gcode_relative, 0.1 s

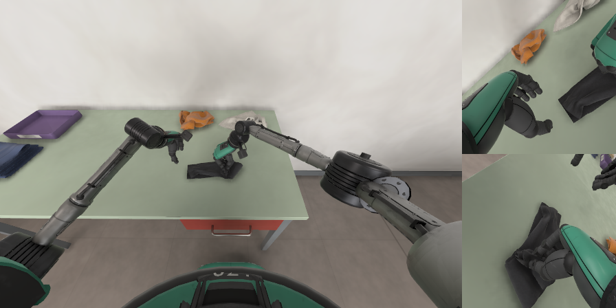R 513 25 838, -1 -13 -99, 0 99 -13, 0, tips 18 37 125, 21 54 127, 2 49 125, -13 47 121, -28 49 110. L 500 206 938, -1 0 -100, -100 0 1, 52, tips 15 -13 124, 21 -80 125, 4 -81 125, -13 -81 121, -28 -83 110. Base. Head 0 46. Camera 100 0 1388, 66 0 -75, 0 -100 0

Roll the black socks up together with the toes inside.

T1 G91 G1 X-0.8 Y0.2 Z-2.2
